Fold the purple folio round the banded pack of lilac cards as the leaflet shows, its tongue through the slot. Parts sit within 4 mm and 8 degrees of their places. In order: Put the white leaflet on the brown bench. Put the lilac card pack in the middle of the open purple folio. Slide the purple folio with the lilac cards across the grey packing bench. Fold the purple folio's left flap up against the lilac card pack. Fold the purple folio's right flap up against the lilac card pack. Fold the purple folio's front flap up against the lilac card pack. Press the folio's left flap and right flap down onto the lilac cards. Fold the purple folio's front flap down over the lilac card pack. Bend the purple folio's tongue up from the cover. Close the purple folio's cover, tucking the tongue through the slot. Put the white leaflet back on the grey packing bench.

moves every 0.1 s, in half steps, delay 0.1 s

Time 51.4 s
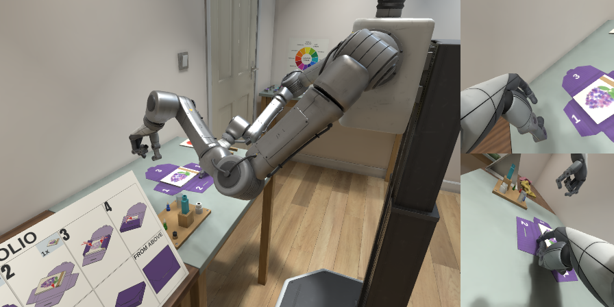C525 R486654532485598490419482444000t527586602i531619631m505543570r489541563e579571596 L432614486505600498587495451018t516474622i517425623m507453580r489457572e509594415

R566502495 L508500503
R565502493e542508518 L517500507499498498500
R565504493i500495501e541508516 L523502511498498496500
R565504493e544508512 L527500516
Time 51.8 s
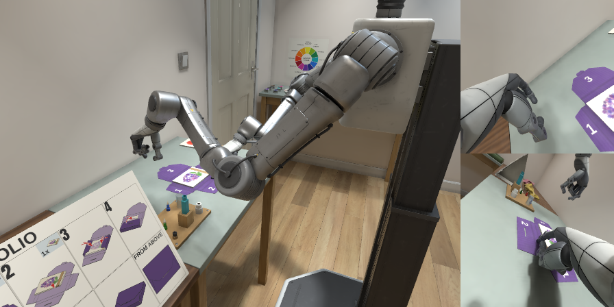C525 R498654531485598490419482444000t527586602i531619631m505543570r489541563e590574600 L433615487505600498587494451018t516474622i517425623m507453580r489457572e509594416

R565502493e545508512 L530502517496498497500
R565502493e545508512 L532504516
R565502493i501495502e545508510 L532502516498498496500
R565502493e546506509 L532502516
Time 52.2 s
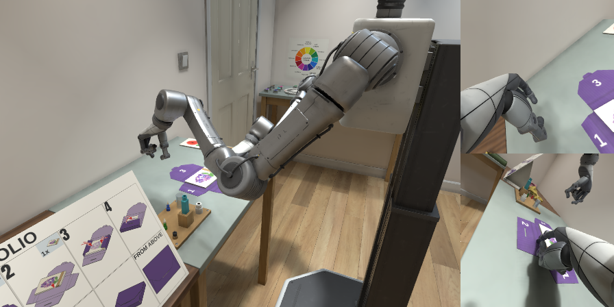C525 R511654530485598490419482444000t527586602i531618631m505543570r489541563e601577602 L439616490507600496588492453018t516474622i517425623m507453580r489457572e511596418

R565502493e545506507 L530502517499498498500
R565502493502500499500e545504507 L532504516498498496500
R565502493 L530502517
R565502493 L529504515498500496500
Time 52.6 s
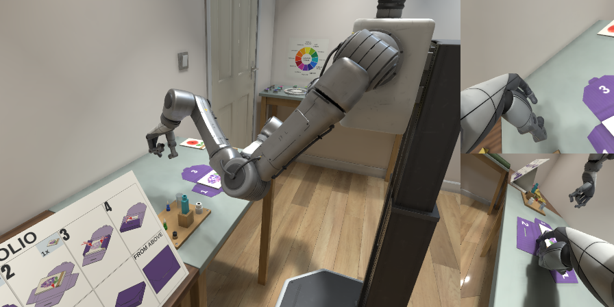C525 R523654529485598490419482444000t527586602i532618631m505543570r489541563e611579604 L445616493509599495588490454018t516474622i517425623m507453580r489457572e513598420

R565502493i500496502 L531504514498498496500
R563502492 L532504516
R556502493i499496502 L532502516499498498500
R548502495 L529502515498498496500
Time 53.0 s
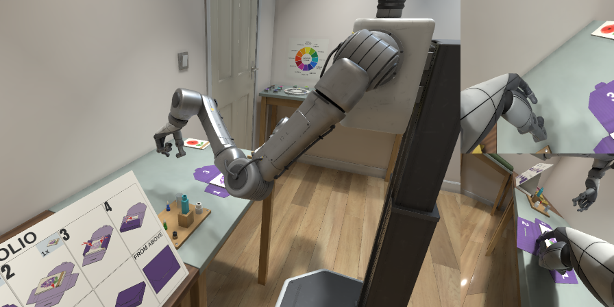C525 R536654527485598490419482444000t527586602i532619631m505543570r489541563e623580604 L451617497511599495588488455018t516474622i517425623m507453580r489457572e516599423

R539502497i499496501 L529502515
R525502497i500496501 L529504515498498496500
L528504513e503502510
R502498499i501495502 L526502512498498496500
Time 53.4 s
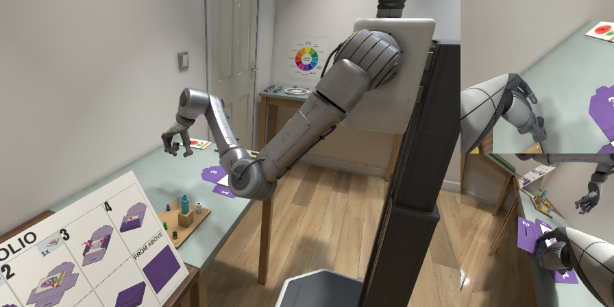C525 R543654527485598490419482444000t527586602i530619631m505543570r489541563e630581604 L457618500513599494589485456018t516474622i517425623m507453580r489457572e518601425

R497494499 L520500508
R500490500 L515500508498500496500
R502482499i500496501 L508500503499500498500
R502476499
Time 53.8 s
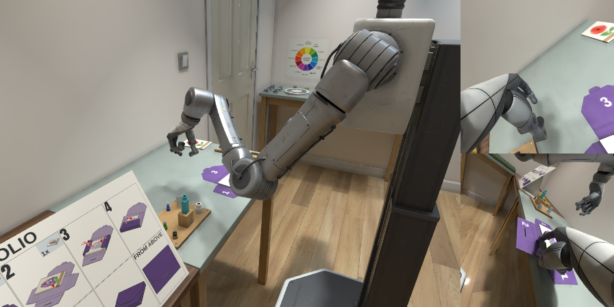C525 R543653527485598490419482444000t527586602i531616632m505543570r489541563e629580605 L462619503515599493589483457018t516474622i517425623m507453580r489457572e518601427

R501480497i500502499 L501498497
Ri500504499
Ri500504499
hold
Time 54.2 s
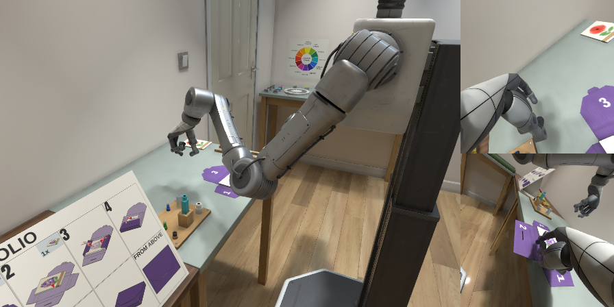C525 R543650527486598490419483444000t527586602i531616632m505543570r489541563e628578606 L462619503515599492589483457018t516474622i517425623m507453580r489457572e518601427

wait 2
R501498497
R501496497
hold
R501498497
hold
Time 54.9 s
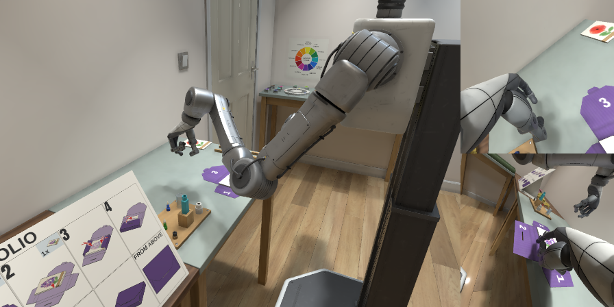C525 R543650527486598490419483444000t527586602i531618632m505543570r489541563e628578606 L462619503515599492589483457018t516474622i517425623m507453580r489457572e518601427

hold
R501492497 L517500494500514500500
R499484498 L537500489500530500500
R481478502500494500500 L556502487501538502500
R461478507500488500500 L568502485502540499500
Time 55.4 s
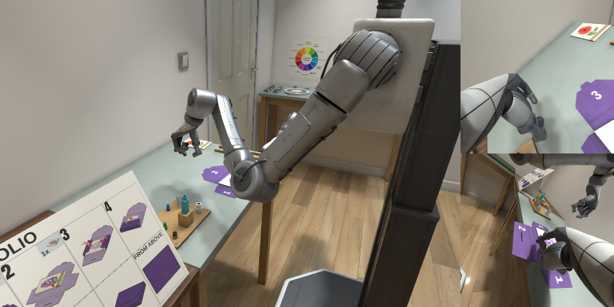C525 R543648527486598490419483444000t527586602i531618632m505543570r489541563e628577606 L466619502514599490583483446018t516474622i517425623m507453580r489457572e519602425

R439476511500484500500 L573504485502538499500
R427472515500484500500 L574506487502538499500
R418472515500484500500 L575506486502538499500
R422482513500486500500 L575504486499540498500
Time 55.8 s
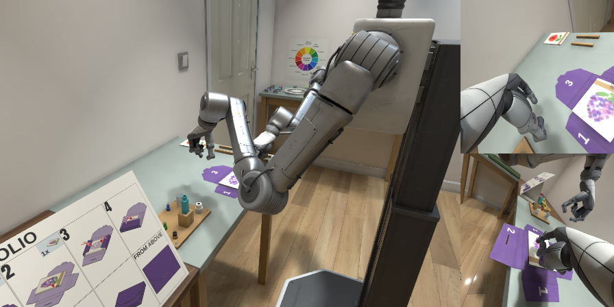C525 R530643529487598489426482435000t527586602i531618632m505543570r489541563e614569611 L481620499510599488565484426018t516474622i517425623m507453580r489457572e524605416

R443510510500486500500 L576504488499538498500
R466538507500484500500 L576504488502538499500
R483544506500484500500 L576504488502538499500
R491534504500486500500 L574504489501540497500
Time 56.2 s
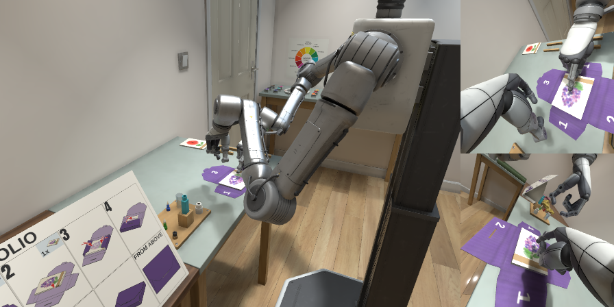C525 R519647531488598487433482428000t527586602i531618631m505543570r489541563e598562611 L496621497506599486543485411018t516474622i517425623m507453580r489457572e528607409

R496518502 L573504490499540498500
L574504491502538499500
L574508491502538499500
L572514492501538497500
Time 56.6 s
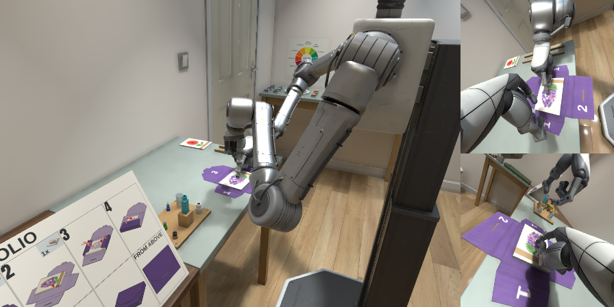C525 R518650532489598486437482425000t527586602i531618631m505543570r489541563e594561609 L510622495502599485517485403018t516474622i517425623m507453580r489457572e530607403

R502500499 L559534494499538498500
L542552495499538498500
L521568497501538497500
L506574499502538499500
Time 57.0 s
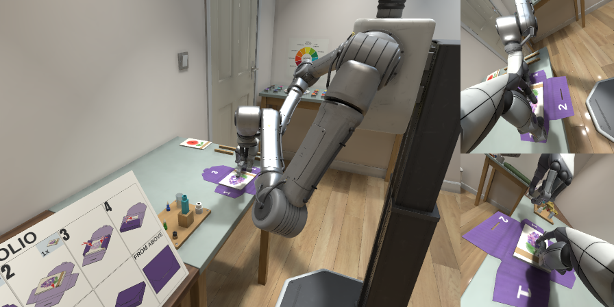C525 R518650532489598486437482425000t527586602i531618631m505543570r489541563e594561609 L521630494498599485489485402018t516474622i517425623m507453580r489457572e532607398

L496572500502538499500
L494564501502538499500
L494550501502538499500
L494538501502536499500e475488508
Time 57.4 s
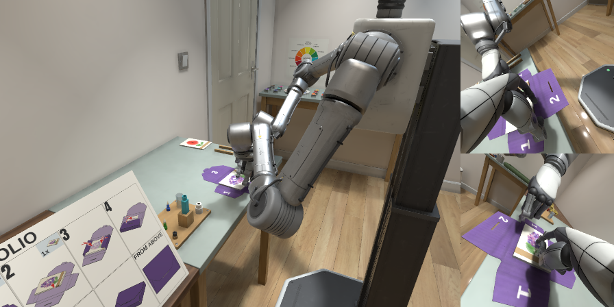C525 R518650532489598486437482425000t527586602i531618631m505543570r489541563e594561609 L520645494495599486463485408018t516474622i517425623m507453580r489457572e528605396

L496526502502524499500
L500518500
L502512499
L502508499
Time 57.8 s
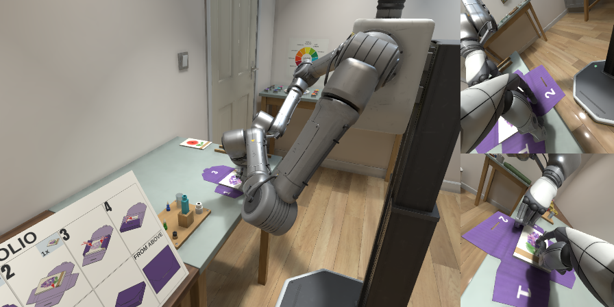C525 R518650532489598486437482425000t527586602i531618631m505543570r489541563e594561609 L519650495494599487450486414018t516474622i517425623m507453580r489457572e525603397

L502504499
R502500499
R502506499
R504510498
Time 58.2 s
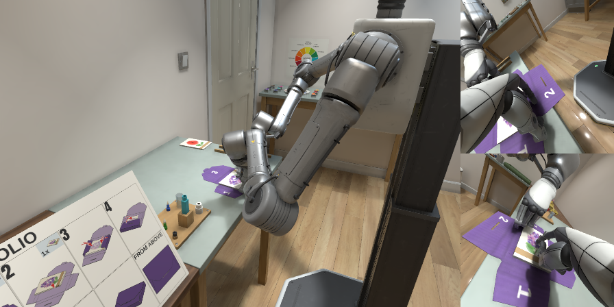C525 R518651532489598486437482425000t527586602i531618631m505543570r489541563e594561609 L519651495494599488451486414018t516474622i518426623m507453580r489457572e526604397

R508508498
R515502499 Li499499501
R521500501
R521500501i501499500
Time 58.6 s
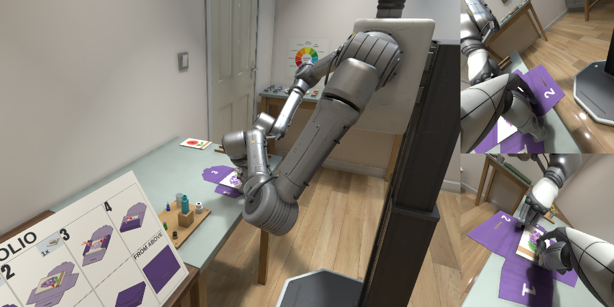C525 R520652532489598486437482425000t527586602i531620631m505543570r489541563e595562609 L519651495494599488451486414018t516474622i517426623m507453580r489457572e526604397

R509500500 Li499498501
R499498498i501498500
R495494498i500497501
R498492496i500497501
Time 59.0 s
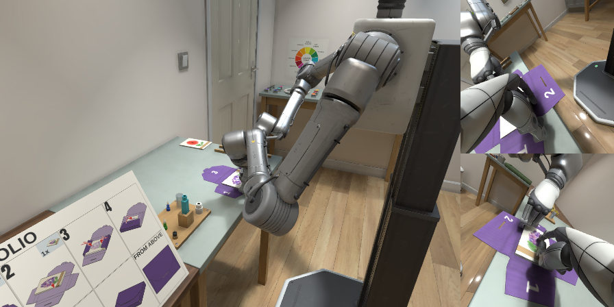C525 R522652532489598486437482425000t527586602i532620630m505543570r489541563e597563610 L519651495494599488451486414018t516474622i517426623m507453580r489457572e526604397

R501488497
R502486499i499500500
Ri500501500
R502496499500498500500
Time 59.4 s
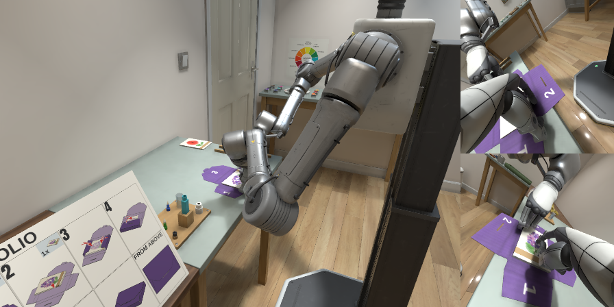C525 R521650532489598486437482425000t527586602i531618631m505543570r489541563e597561610 L519651495494599488451486414018t516474622i517426623m507453580r489457572e526604396

R501498497 Li499497501
hold
Li499497502
R503502496
R505508496
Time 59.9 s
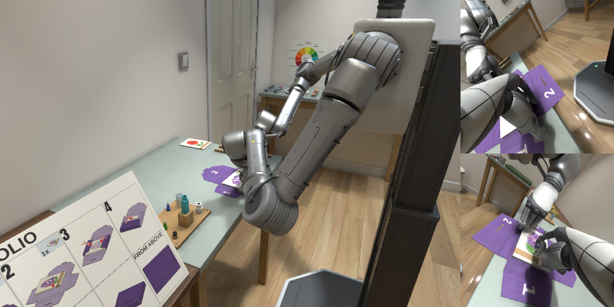C525 R521650532489598486437482424000t527586602i531619631m505543570r489541563e596560610 L519651495494599488451486414019t516474622i517425623m507453580r489457572e526604396

R505512496
R504512498
R501508502
R500504504
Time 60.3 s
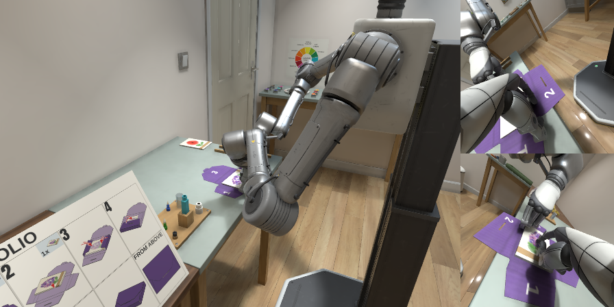C525 R522652532489598486437482424000t527586602i531619631m505543570r489541563e596562610 L519651495494599488451486414018t516474622i517426624m507453580r489457572e526604396

R498502505
R498500505i499498501 Li499496501
R500500500
R503498496i498497501
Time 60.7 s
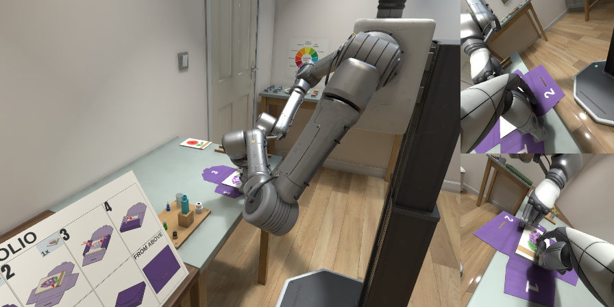C525 R521652533489598486437482424000t527586602i533621630m505543570r489541563e596562610 L519651495494599488451486414018t516474622i517425624m507453580r489457572e526604396

R504496494 L502502499
R503494496i498497501
R502490499i499497501
R500486500
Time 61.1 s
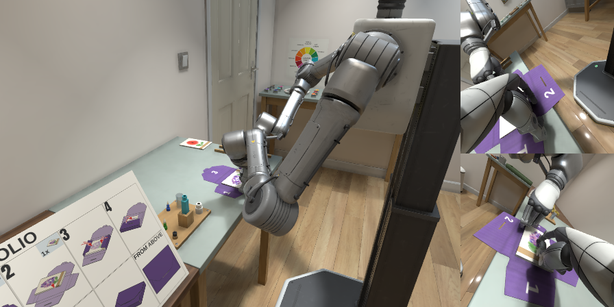C525 R522652532489598486437482424000t527586602i531619631m505543570r489541563e597562610 L519651495494599488451486414019t516474622i517425623m507453580r489457572e526604396

Ri501500500
Ri501502499
hold
hold
R502488499 L502496499
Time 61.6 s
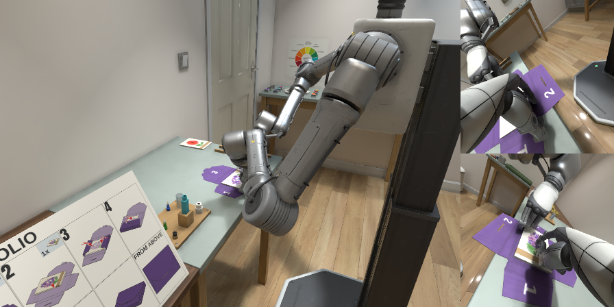C525 R521650532489598486437482424000t527586602i531618631m505543570r489541563e596561610 L519651495494599488451486414019t516474622i517425623m507453580r489457572e526604396

R502480499 L502488499
R502482499 L502468499
R498492501 L499450498500498500500i500501499
R474496510 L486456498500486500500i500503499
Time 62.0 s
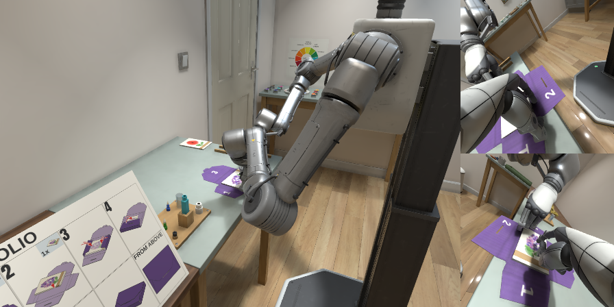C525 R521647532489598486437482424000t527586602i531619631m505543570r489541563e596559611 L520648495494599488451486414020t516474622i517422625m507453580r489457572e525603396

R447496523 L471474499498472501500
R420494536 L453482498498464501500
R413498540 L437480499498462501500
R434514525502502499500 L431476500498462501500i500501500
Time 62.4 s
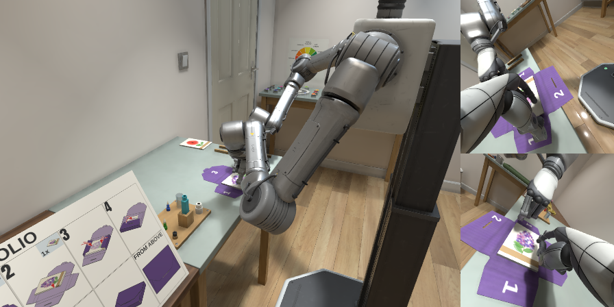C525 R512647537489598486437482424000t527586602i531619631m505543570r489541563e588554610 L514642495496599486465485407019t516474622i517424624m507453580r489457572e524602396

R468532507 L431476500498464501500
R492534497 L434476501499464503500e493500517
R502524499 L435476502499464503500e494500520
R507512497 L435476502498464501500
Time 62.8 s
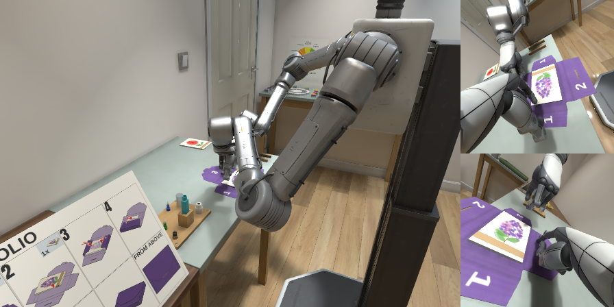C525 R503652540490599487437483425000t527586602i531619631m505543570r489541563e579553606 L500637495500599484491484402019t516474622i517425624m507453580r489457572e522602398

R510504493 L433474503498464501500
R514500491 L431476504498464501500
R517500490 L436478504498464501500
R528500484i501499501 L459484511496468502500
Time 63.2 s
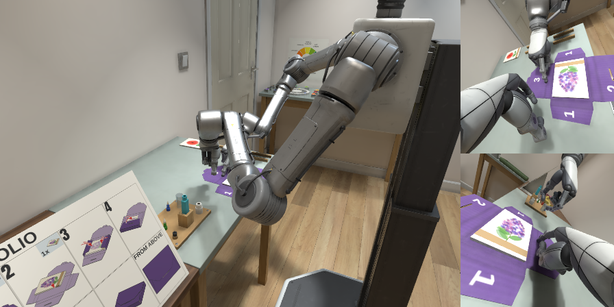C525 R504654539489599487436483425000t527586602i531620630m505543570r489541563e581556606 L486632496504599483516483403019t516474622i517425624m507453580r489457572e520601402

R540500477i501498501 L483492519494474501500
R549498472 L494496529493478499500
R552500470 L496498537493480499500
R543500473 L497502541493480499500
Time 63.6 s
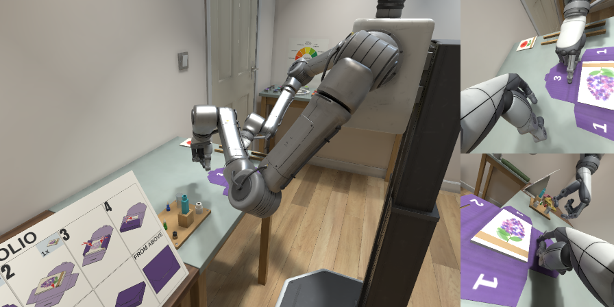C525 R511653535489599487436483425000t527586602i531620631m505543570r489541563e587560607 L480630499508598481535479409019t516474622i517425624m507453580r489457572e518601410

R531500481i500498501 L500506542492478497500
R514498491 L506512541492478497500
R499498498 L512514539494478496500
R496496500i500497501 L515516537495478498500
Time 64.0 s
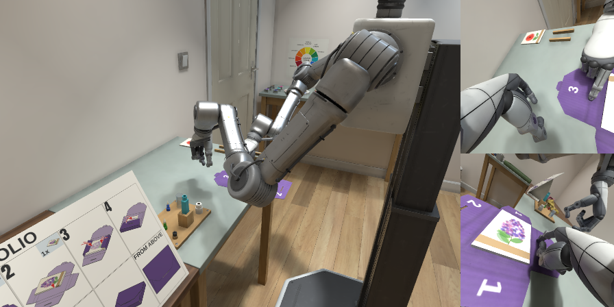C525 R517653532489598487436483425000t527586602i531619631m505543570r489541563e593563608 L480632508514596477548473416019t516474622i517425624m507453580r489457572e517601421

R499490498 L515514537495478498500
R507474497500496500500 L514514538494480496500
R520460491499492503500i500501500 L514516538494480496500e497492546
R548464479499490503500 L514516538494478496500e487484537
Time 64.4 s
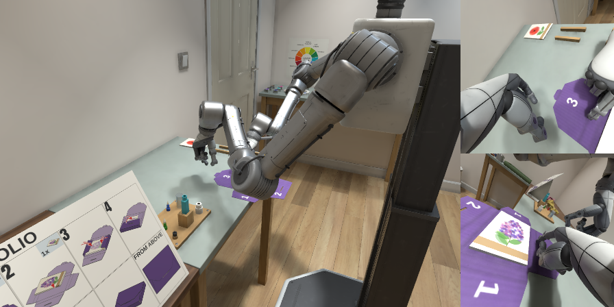C525 R517651532489598487437483424000t527586602i531617632m505543570r489541563e592561609 L483635516520595476559468426019t516474622i517425624m507453580r489457572e520602431

R576480468498490501500i500502499 L515516535496478495500e480480532
R592492465498490501500 L516520532496478495500e483480528
R596498465498490501500 L515524526496478495500e483482526
R592502465498490501500e545512505 L514526520497478493500e485482520
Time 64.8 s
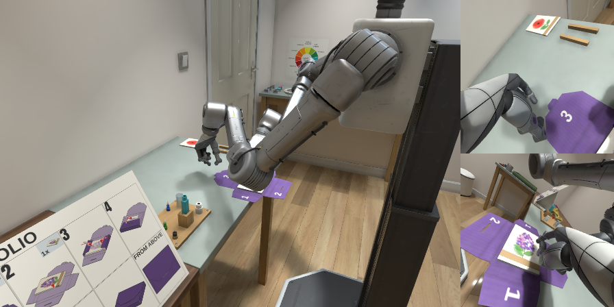C525 R530646527489598485443481420000t527586602i531618631m505543570r489541563e600560612 L486639524527593475569463438019t516474622i517425624m507453580r489457572e517599438

R584508467497490499500e537512502 L511528513497478493500e486484513
R560518473497490499500 L508522507497478495500e485484511
R540528481497490499500 L506516504497480495500e485484510
R520522491 L503506501498486496500e487488506
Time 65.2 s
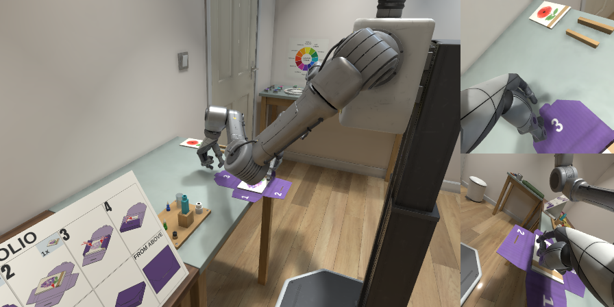C525 R546648521489598483449480417000t527586602i531619631m505543570r489541563e609564612 L488645527535591477576458450019t516474622i517425624m507453580r489457572e514595441

R508510494500496500500
R501500497
R499498498500500500500
hold
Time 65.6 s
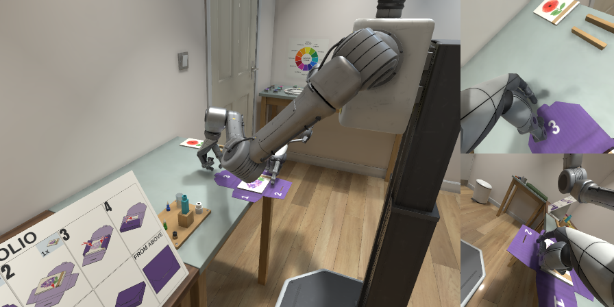C525 R549651519490598482451479415000t527586602i531619631m505543570r489541563e610566612 L488646528538590478578456456019t516474622i517425624m507453580r489457572e513594441

hold
R499506503 L503502496500498500500
R499514507 L503504496500494500500
R500516504 L503506496500492500500
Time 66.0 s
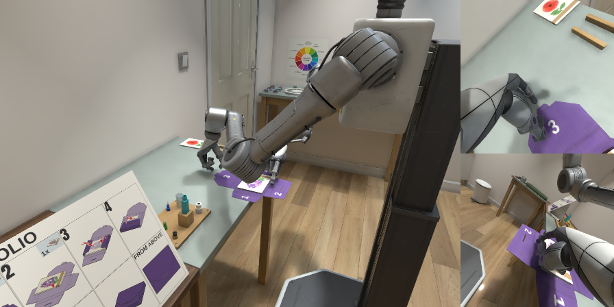C525 R549652520490598482451479415000t527586602i531619631m505543570r489541563e610566612 L489646528539590479579456456019t516474622i517425624m507453580r489457572e513594441

R502512499 L503504496500490500500
R501508497 L503506496501490502500
R501508497 L504504494501492502500
L510502493
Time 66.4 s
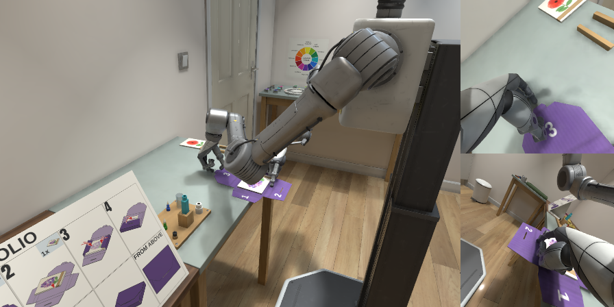C525 R548655521490598482451479415000t527586602i531619631m505543570r489541563e610567611 L489648528539590482581456462019t516474622i517425624m507453580r489457572e514595441

L515500490500498500500
L519500489
R502496499 L521498488
R501480502 L522498490
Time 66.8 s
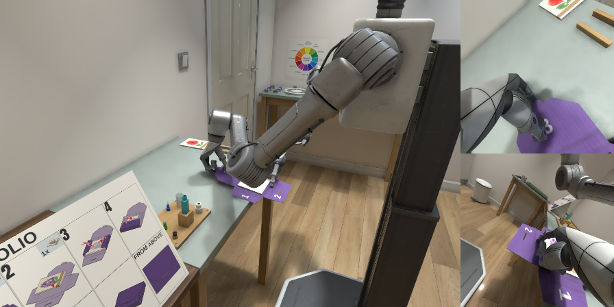C525 R548655521490598482451479415000t527586602i531619631m505543570r489541563e610568611 L492648526540590482582456463019t516474622i517425624m507453580r489457572e516597440

R499462507 L519498489
R483456526 L512498492
R469462546
R455476564
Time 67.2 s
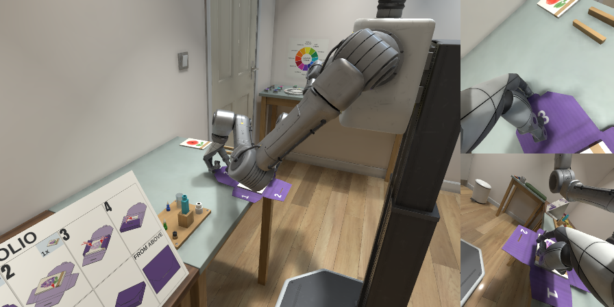C525 R546648525489598482451479415000t527586602i531619631m505543570r489541563e609562613 L495648525540590482582457463019t516474622i517425624m507453580r489457572e517599438

R451490570
R455498564
R463504553
R478516533
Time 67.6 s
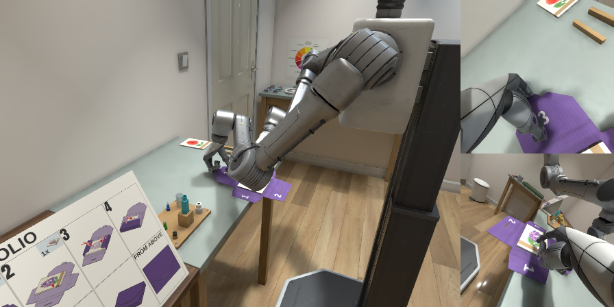C525 R537647538490598482451479415000t527586602i531619631m505543570r489541563e603550616 L495648525540590482582456463019t516474622i517425624m507453580r489457572e517599438

R490528511 L503496496
R499528498 L505488496502500504500
R503520496 L508476494503500507500
R504510498 L514466493505500511500
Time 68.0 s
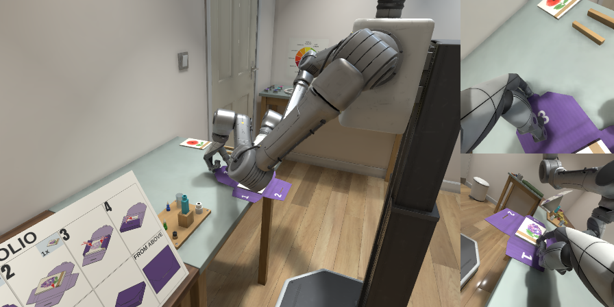C525 R535652541490598482451479415000t527586602i531619631m505543570r489541563e600551615 L495647525538591483583458463019t516474622i517425624m507453580r489457572e518599437

R501504497 L518458491507500514500
Ri500498501 L520458491508500516500
L523460487508500516500i500500499
Ri500497501 L526462485507500514500
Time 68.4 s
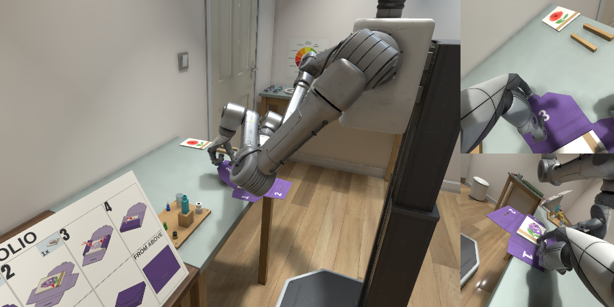C525 R535653541490598481451479415000t527586602i531620630m505543570r489541563e600552615 L499639523528595487587469461019t516474622i517425624m507453580r489457572e519601434

L530464484507500514500
Ri500497501 L532468484505500515500e503504483
Ri500497502 L534470484505500515500i500501499
L532476484507500514500i500502500
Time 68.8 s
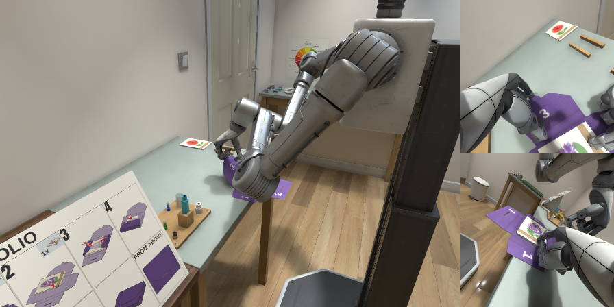C525 R535653541489598481451478415000t527586602i531620630m505543570r489541563e600552615 L504632521518598492590481460019t516474622i517424623m507453580r489457572e520602429

Ri500496502 L531482485505502511500
Ri500497501 L523488487503500507500
Ri500496501 L512492492503500505500
Ri500498501 L488498503
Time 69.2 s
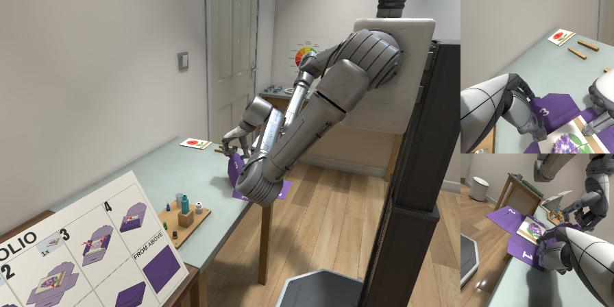C525 R535653541489598481451478416000t527586602i531619631m505543570r489541563e600552615 L509629519510599496591489459019t516474622i517425624m507453580r489457572e522604426

Ri500497501 L467504514
Ri500496501 L454510520
Ri500497501 L451510519
Ri500496501 L462502514
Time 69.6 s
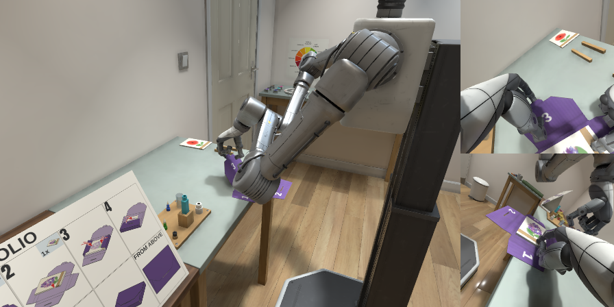C525 R535653541489598481451478416000t527586602i531619631m505543570r489541563e600552615 L502631522510599496591489459019t516474622i517425624m507453580r489457572e520603428

R503500496 L473490508501502502500i500499500
R503496496 L484476494503508507500e476484487
R503490496 L489464477506516513500
R504478485 L495458452510522515500
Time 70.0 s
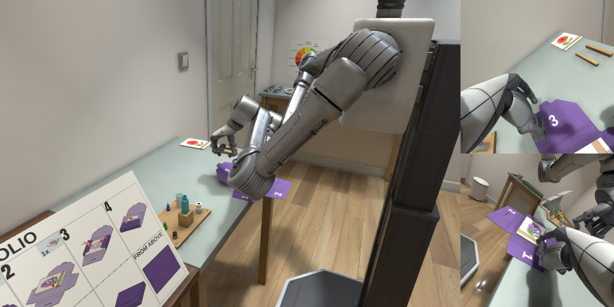C525 R535652541489598481451478416000t527586602i531618631m505543570r489541563e601552615 L497628523507600496589493455019t516474622i517425624m507453580r489457572e517600428

R502470468 L499458434510522515500
R496472444i500502500 L509474418510522515500i500501500
R491480431i500503499 L518492412511522513500
R494488450 L522504407511522513500
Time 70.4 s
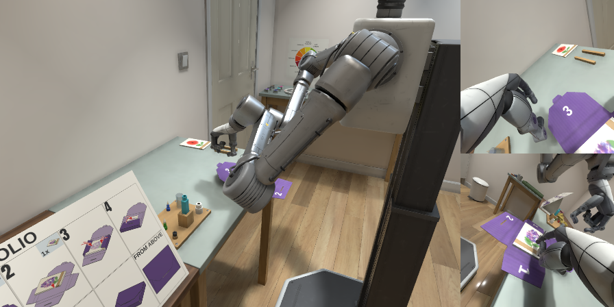C525 R535648534490598482451479415000t527586602i531617632m505543570r489541563e600551615 L497621510495600503581506442019t516474622i517425624m507453580r489457572e514598412

L523504414510520511500e521480377
R501498497 L515502444505514506500
L508502479
L502502499500500500500
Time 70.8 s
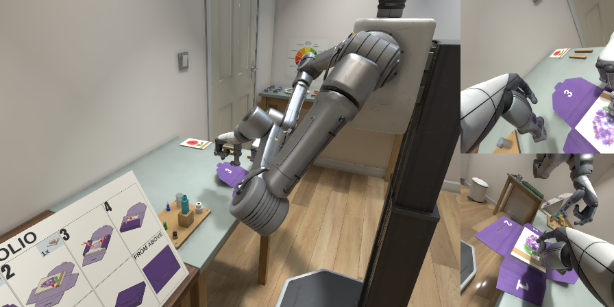C525 R534646529490598482451479415000t527586602i531619631m505543570r489541563e598554614 L500622496489599510573514433019t516474622i517425624m507453580r489457572e518595388

L501500502
hold
hold
hold
